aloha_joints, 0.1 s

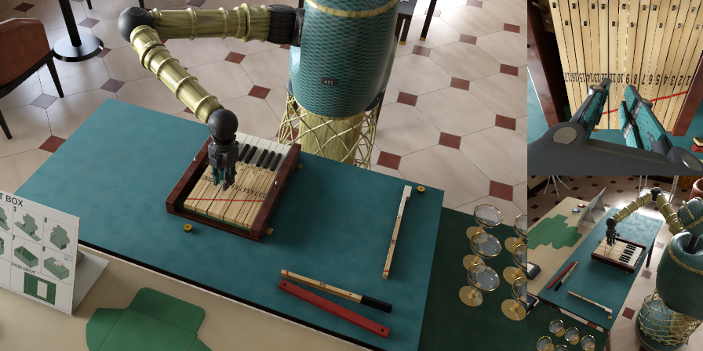R joints 109 54 66 117 -86 -78 80, 664 -239 902, 4 -2 -100, 34 94 0, 26. Torso joints 587. Base. Camera 1642 158 2050, -66 -18 -73, -28 96 2
[1.906, 0.945, 1.157, 2.044, -1.503, -1.355, 1.399, 0.23, 0.587, 0.000, 0.000, 0.000]

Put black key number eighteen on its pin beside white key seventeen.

[1.879, 0.828, 1.181, 1.969, -1.483, -1.337, 1.603, 0.23, 0.587, 0.000, 0.000, 0.000]
